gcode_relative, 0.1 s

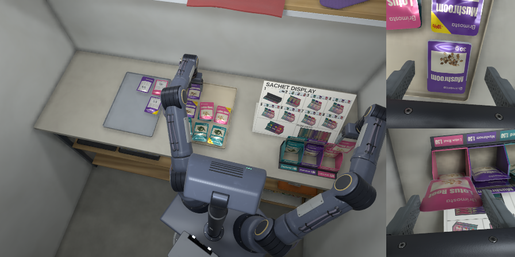R 580 -288 244, -3 -1 -100, -38 93 0, 80. L 533 508 92, 0 0 -100, -41 91 0, 92. Base. Camera -139 -43 1305, 34 30 -89, 57 -82 -5

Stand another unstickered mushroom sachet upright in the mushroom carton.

T1 G91 G1 X1.2 Y0.3 Z-7.6 A0.2 B-0.4 C0.0 S77.5
T2 G91 G1 X1.7 Y-1.5 Z-11.9 A0.0 B0.0 C0.5 S86.2
